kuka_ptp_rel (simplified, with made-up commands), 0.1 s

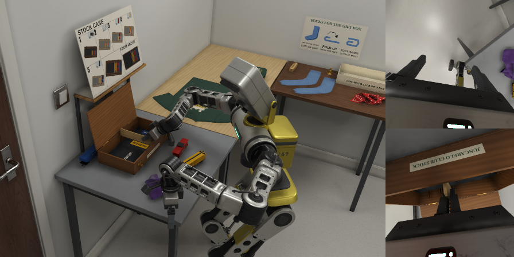R joints 68 53 -76 124 -150 101 95, 483 -270 80, 61 -39 -69, 54 84 0, 4. L joints 111 64 -99 103 101 -98 39, 424 315 160, 0 0 -100, 0 -100 0, 110. Torso joints 323. Base. Camera 548 1336 1199, -15 -82 -55, -99 14 6

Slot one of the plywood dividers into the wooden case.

R: PTP_REL {A1 -0.91, A2 0.07, A3 -0.38, A4 -0.56, A5 -0.73, A6 -1.07, A7 0.31}
R: GRIP(0.0)
